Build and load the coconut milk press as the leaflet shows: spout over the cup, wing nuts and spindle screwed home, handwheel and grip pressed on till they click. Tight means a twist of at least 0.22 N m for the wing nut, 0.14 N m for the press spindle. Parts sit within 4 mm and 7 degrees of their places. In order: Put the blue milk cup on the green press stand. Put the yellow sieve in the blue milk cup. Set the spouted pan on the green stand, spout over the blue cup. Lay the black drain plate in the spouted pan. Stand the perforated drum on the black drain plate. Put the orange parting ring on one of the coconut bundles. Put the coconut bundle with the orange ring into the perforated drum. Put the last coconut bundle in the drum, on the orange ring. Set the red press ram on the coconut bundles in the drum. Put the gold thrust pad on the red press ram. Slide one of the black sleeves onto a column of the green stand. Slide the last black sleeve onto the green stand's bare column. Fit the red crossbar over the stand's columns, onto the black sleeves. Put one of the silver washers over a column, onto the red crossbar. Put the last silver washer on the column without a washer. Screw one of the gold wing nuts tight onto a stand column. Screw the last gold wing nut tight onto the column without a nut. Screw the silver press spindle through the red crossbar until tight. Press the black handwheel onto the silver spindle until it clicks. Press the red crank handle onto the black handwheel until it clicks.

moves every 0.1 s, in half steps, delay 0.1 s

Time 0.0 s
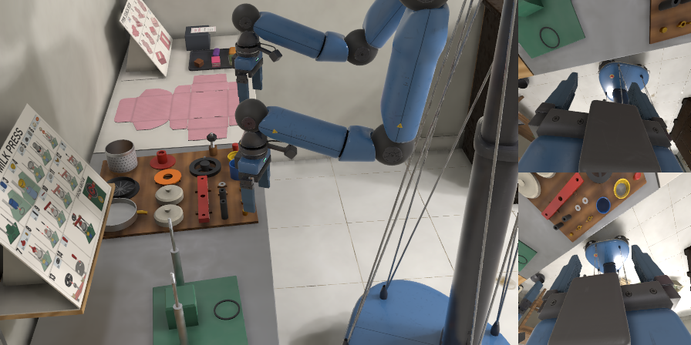C534 R486701642500600500535500594094e562666640 L489724551500600500535500594094e566681539

hold
R509504505 L509496501
R520512511 L522492500
R538526524500502500500 L544490497
R557542539500502500496 L568488498
R572550549500502500500 L587484497
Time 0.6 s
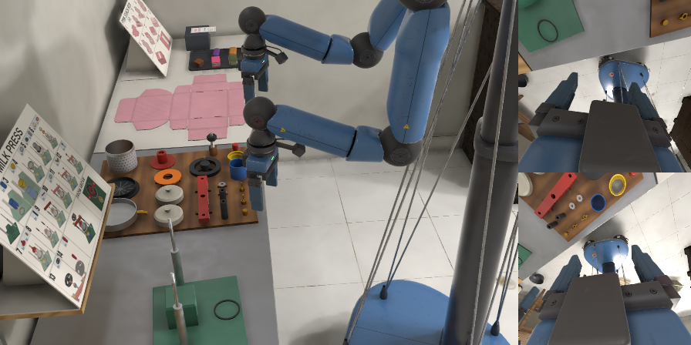C534 R491705645500600500535500594090e566668641 L495723551500600500535500594094e571681538

R578552553500504500494 L596482497
R579552556500504500500 L598484497
R578550559500504500493 L596484497
R576548560 L594482496
R576546560502502499494 L594482496
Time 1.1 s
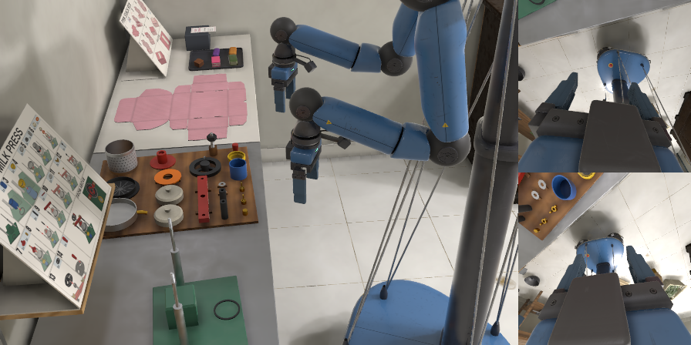C534 R512719661500600499538501592077e587677644 L521718551499600500535500594094e595679533

R579542561502504499500 L585484496
R580540563500504500497 L572488497
R580540563500504500500 L553494498
R580540563 L534500499
R580540563502502499500 L519502499
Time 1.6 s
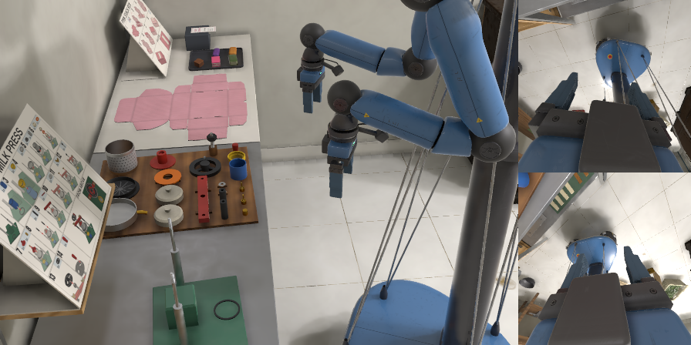C534 R534731678500600499541501591068e604680643 L541715550500600500535500594094e614671524

R578540563502504499500
R580540563502504499500
R581540562
R582538559502504499500
R584540558
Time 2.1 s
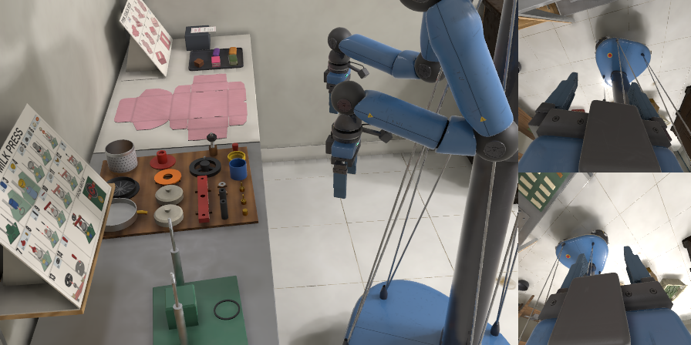C534 R556742695499600499543501590068e612681639 L542715550500600500535500594094e616670522

R584540558502504499500
R584540557
R578538553501502497500
R566532546501502497500
R551526535
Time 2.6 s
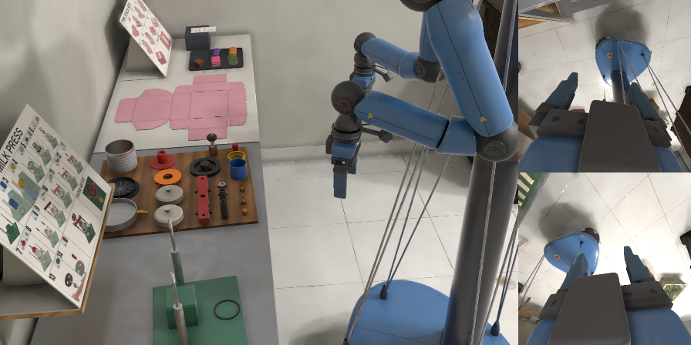C534 R578753709499600499546501589068e612681638 L542715550500600500535500594094e616670522

R532520521502502499500
R518512512
hold
hold
hold
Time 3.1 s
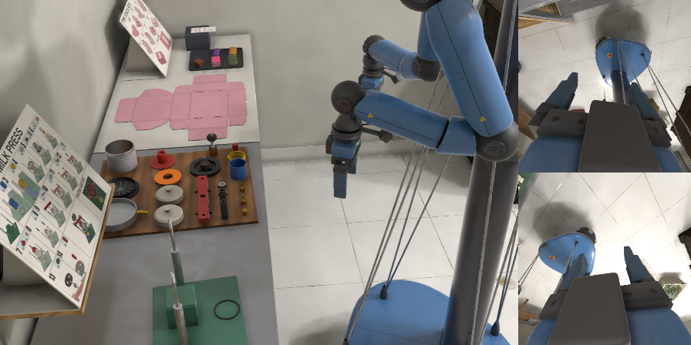C534 R585756714500600500547500588068e612681640 L542715550500600500535500594094e616670522

hold
B500500501
B502501507
B505502517
B509503529
B512504540
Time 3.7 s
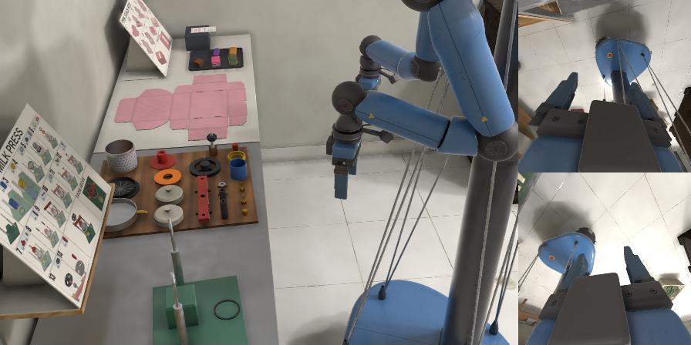C534 R581756713500600500545500589068e609681640 L542715548500600500532500595094e617670522

B515505550
B517506559
B519507566
B520508571
B521508575
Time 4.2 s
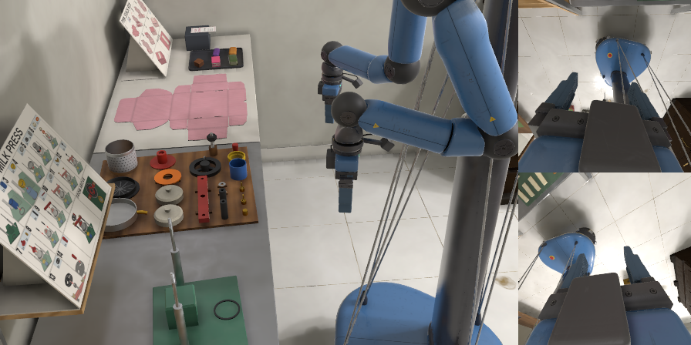C534 R546756704500600500526500597068e588681638 L541715534500600500513500599094e619670524

B522509577
B522509577
B521508574
B520507570
B519507565
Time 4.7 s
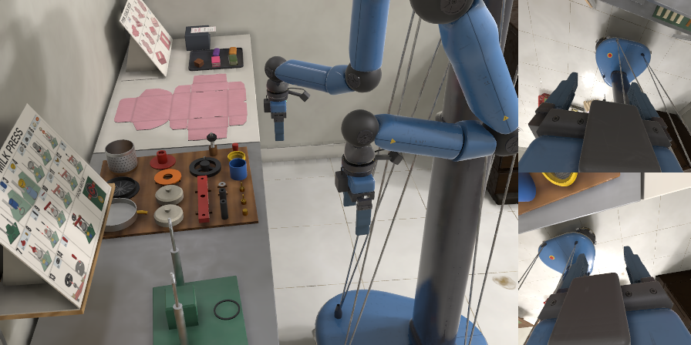C534 R501756678500600500498500600068e561681628 L545715515500600500484500599094e623670527

B517506558
B514505548
B511504538
B508503528
B505501516
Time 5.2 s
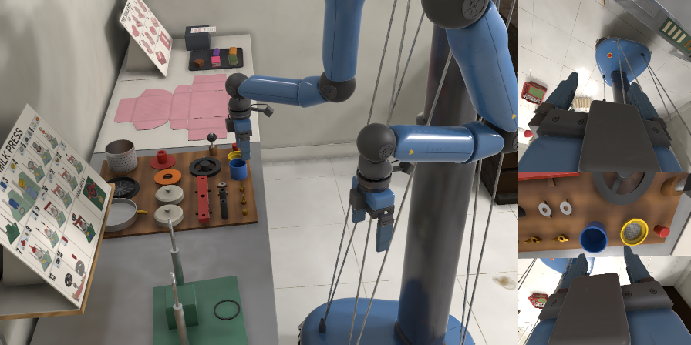C534 R474756653500600500477500597068e543681616 L550715502500600500464500593094e624670530

hold
hold
hold
hold
hold
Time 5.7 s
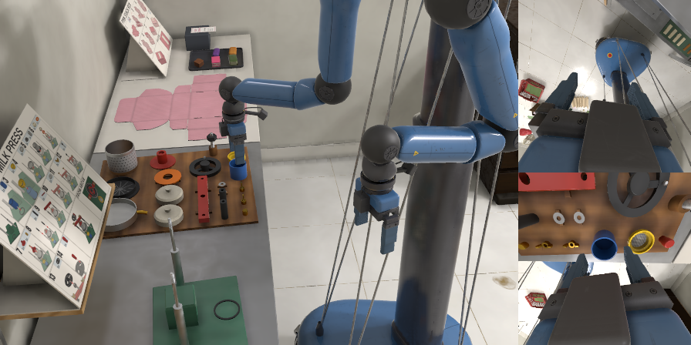C534 R471756650500600500475500597068e541681614 L552715500500600500462500592094e624670531

hold
R497518499
R497536499
R497540499
R500536500
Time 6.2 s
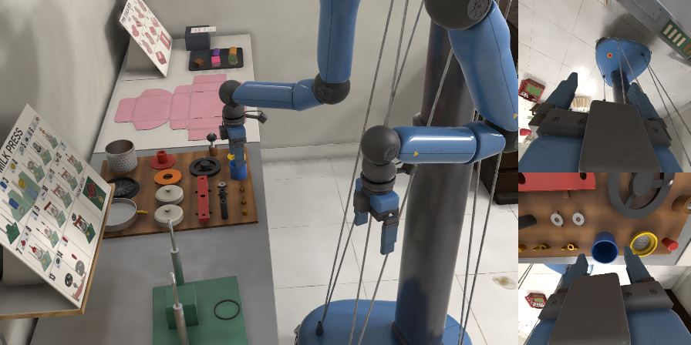C534 R471760649500600500475500597068e540681614 L552715500500600500462500592094e624670531

R500524500
R500514500
R500508500
R500504500
hold
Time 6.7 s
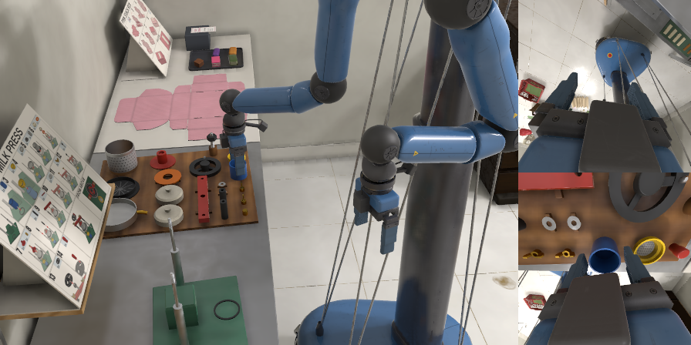C534 R471767649500600500475500597068e538681615 L552715500500600500462500592094e624670531

R500500500
R500500500500500500474
hold
hold
hold
hold
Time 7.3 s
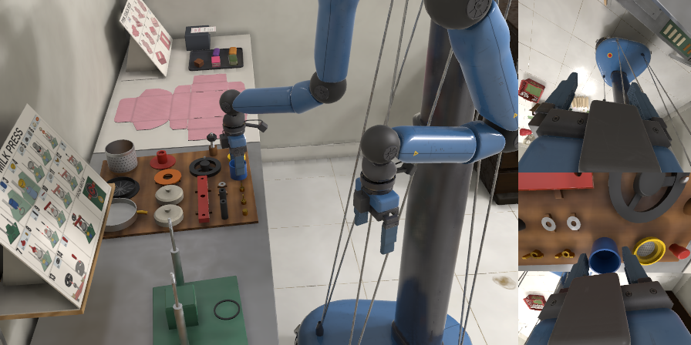C534 R471767649500600500475500597055e538681615 L552715500500600500462500592094e624670531

hold
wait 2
R500482496
R501464487
R502450458
R504444429
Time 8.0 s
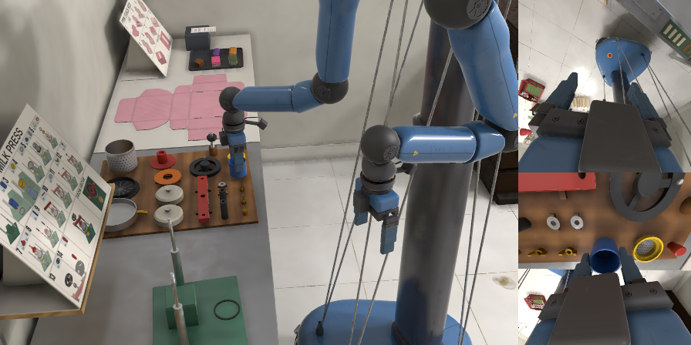C534 R471763648500600500475500597052e540681615 L552715500500600500462500592094e624670531

R503446412
R503452402
R501460396
R500466394
R499474392
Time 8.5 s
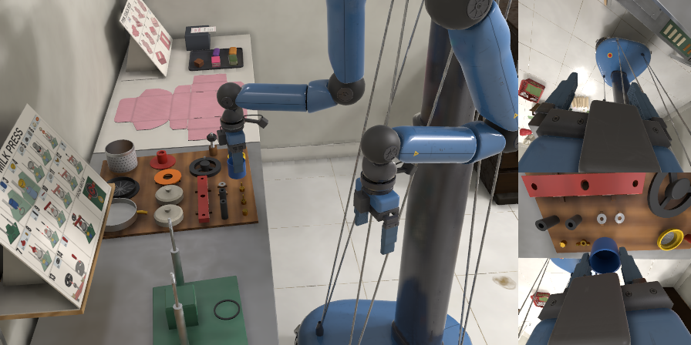C534 R471749625500600501475499597052e550681612 L552715500500600500462500592094e624670531

R498480390
R498484389
R498486389
R498490389
R495490388
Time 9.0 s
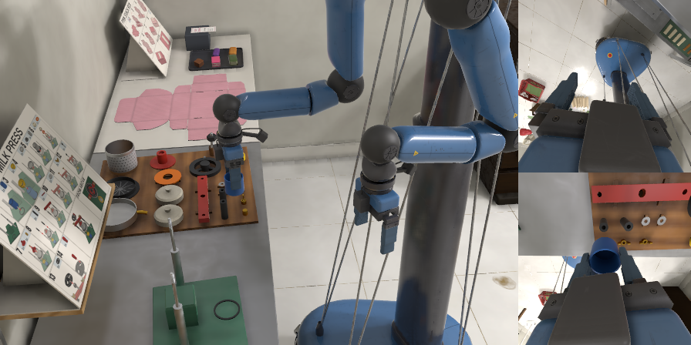C534 R471744595500600501475499597052e548681615 L552715500500600500462500592094e624670531

R495490388
R495490388
R495490388
R495488388
R495488388
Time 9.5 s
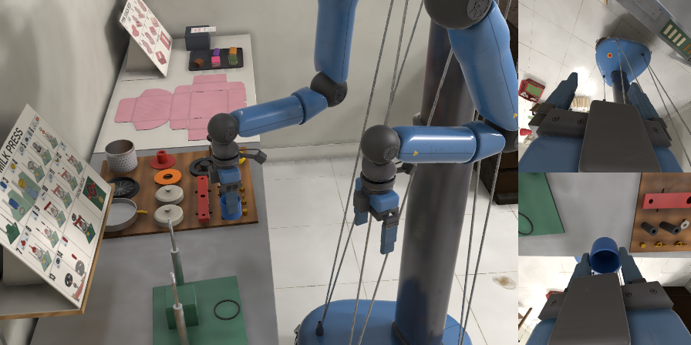C534 R470741565500600501475499597052e536681609 L552715500500600500462500592094e624670531

R495488388
R495486388
R496486389
R496486389
R495486392
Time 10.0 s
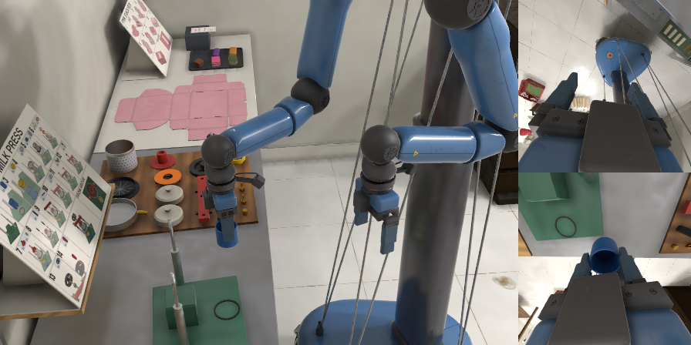C534 R469738534500600501475499597052e523677593 L552715500500600500462500592094e624670531

R495488403
R496490417
R497494441
R500498463
R500498483
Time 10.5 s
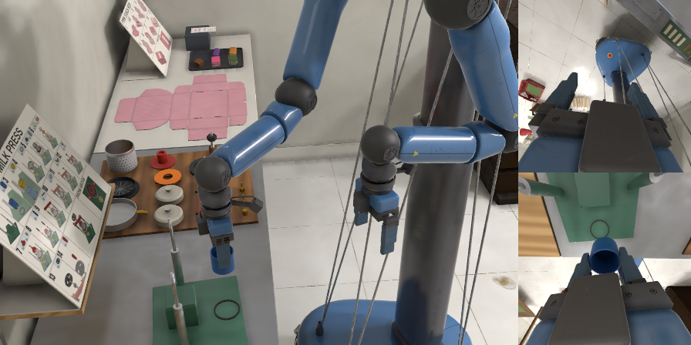C534 R468735510500600500475500597052e514667574 L552715500500600500462500592094e624670531

R500498496
hold
hold
R500500500
R500508500e500508500 L500508500e500508500
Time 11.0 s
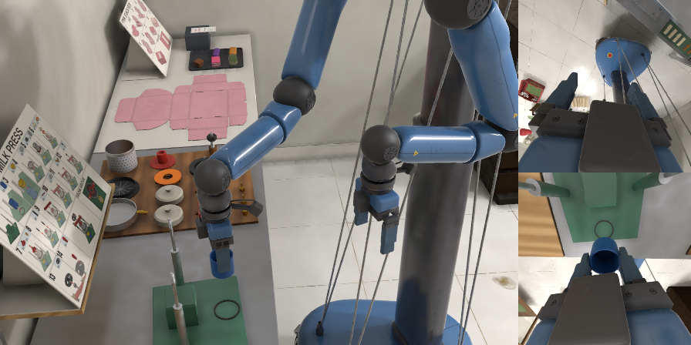C534 R468735508500600500475500597052e514666573 L552715500500600500462500592094e624670531

R500522500e500522500 L500522500e500522500
R500536500e500536500 L500536500e500536500
R500546500e500542500 L500548500e501540502
R500550500e500542500 L500550500e503540501
R500546500e500540500 L500546500e502540499
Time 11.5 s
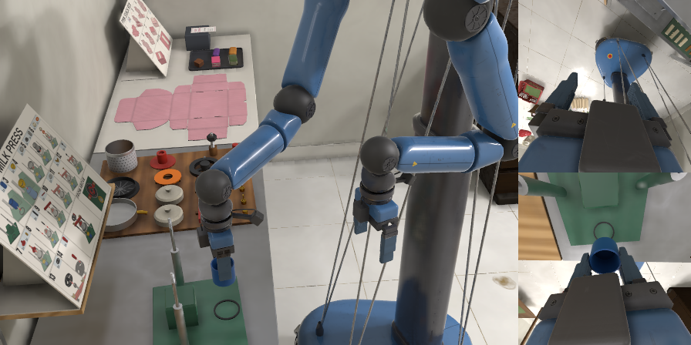C534 R468743508500600500475500597052e514673572 L552723500500600500462500592094e625676531

R500540500e500540500 L500540500e500540500
R500536500e500540500 L500536500e500540500
R500536500e500540500 L501536502e500540500
R500538500e500540500 L501540502e500540500
R500540500e500540500 L500540500e500540500
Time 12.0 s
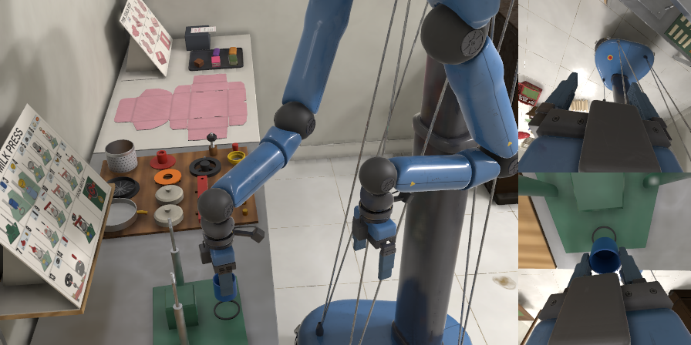C534 R468755508500600500475500597052e513684572 L552734500500600500462500592094e625687531

R500534500e501542502 L500534500e498540501
R500520500e501536502 L500520500e497536499
hold
hold
hold
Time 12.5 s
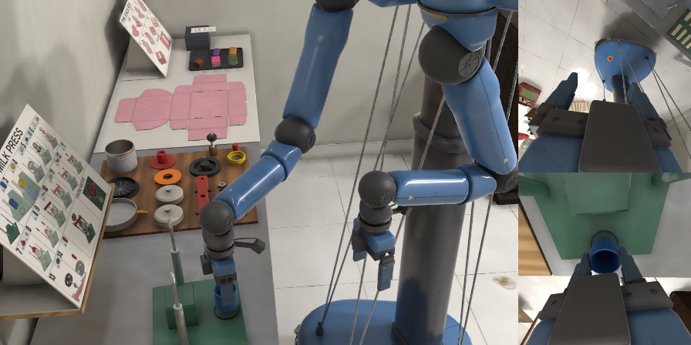C534 R468762508500600500475500597052e514693573 L552741500500600500462500592094e624697530

hold
hold
R500512500
R498522501
R497520499
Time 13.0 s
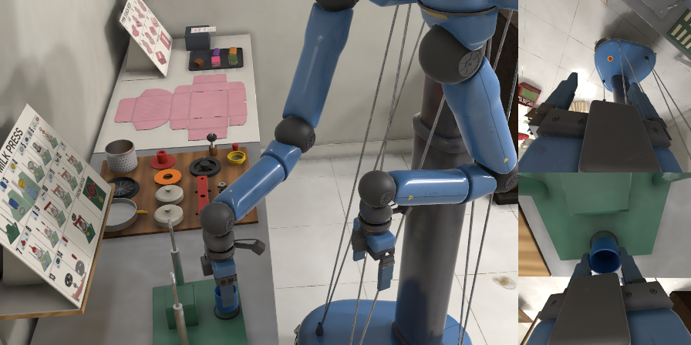C534 R468763508500600500475500597052e513693572 L552741500500600500462500592094e624696530

R499514498
R500510500
R500506500
hold
hold
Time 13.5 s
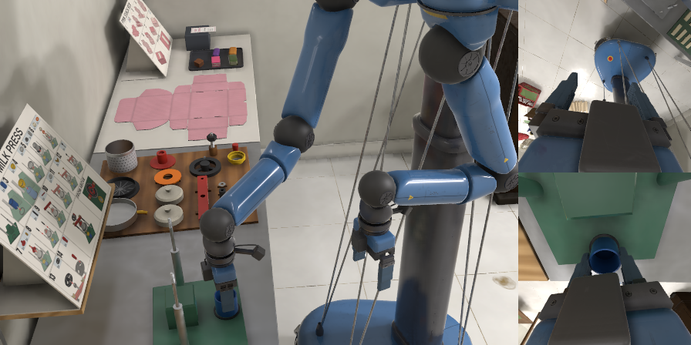C534 R467767508500600500475500597052e513692572 L552741500500600500462500592094e624696530

R500500500500500500516
hold
hold
hold
R500496500
R500480500
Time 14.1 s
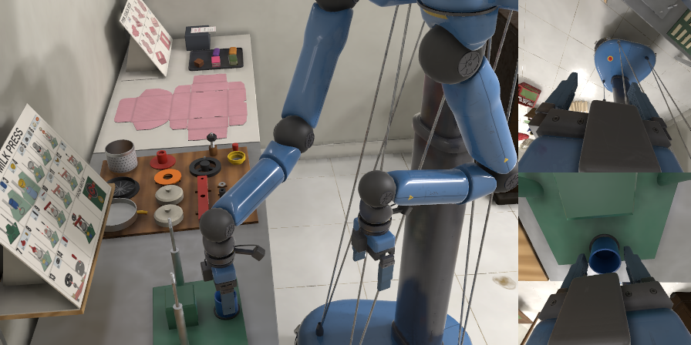C534 R467767508500600500475500597068e513692572 L552741500500600500462500592094e624696530

R502458504
R501432519500498500500
R501418540500496500500
R503430570500492500500
R504448594502490499500
